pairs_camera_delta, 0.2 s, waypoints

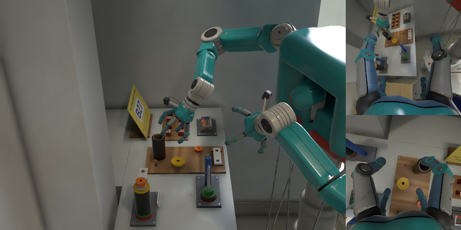R -9 62 1686, -54 75 39, 50 -8 86, 94, tips 0 -54 123, 54 0 123, 0 54 123, -54 0 123. L 222 45 1299, -18 16 97, 83 -50 24, 126, tips 0 73 123, 73 0 123, 0 -73 123, -73 0 123. Base. Camera 1091, -4 -86 -51

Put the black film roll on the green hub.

R: position x=-58 y=-8 z=+58 rotation rx=-2.6 ry=-4.0 rz=+12.5 grip=+1 thumb thumb_x=+0 thumb_y=+0 thumb_z=+0 index index_x=+0 index_y=+0 index_z=+0 middle middle_x=+0 middle_y=+0 middle_z=+0 ring ring_x=+0 ring_y=+0 ring_z=+0 | L: position x=+0 y=+0 z=+0 | base forward=+0 left=+0 turn_left=+0.0
